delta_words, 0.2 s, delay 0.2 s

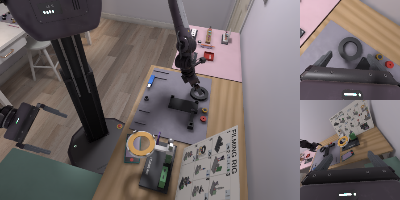R -289 542 325, 86 50 -7, -30 39 -87, 110. L 274 743 762, 48 87 13, 25 0 -97, 110. Base. Camera 833, 2 75 66, 100 -3 0

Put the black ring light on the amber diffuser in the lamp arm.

R right 0 L right 5 down 8 away 2 tipaway 0 B500500500
